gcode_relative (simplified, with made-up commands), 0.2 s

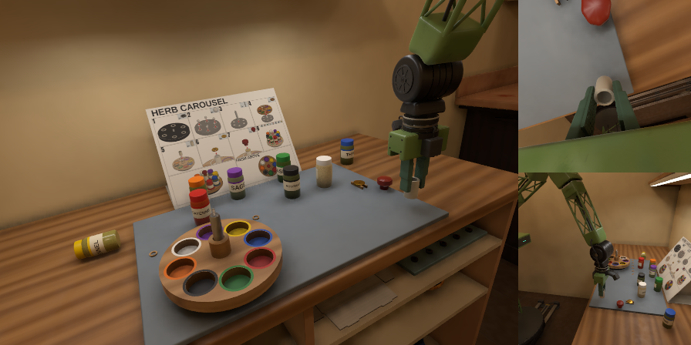R 875 -251 59, 0 0 -100, -14 -99 0, 27. Base. Camera 512 274 372, 84 -37 -39, -44 -89 -11

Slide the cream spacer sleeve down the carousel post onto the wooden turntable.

G91 G1 X4.2 Y43.5 Z13.5 A0.4 B0.2 C0.0 S22.3
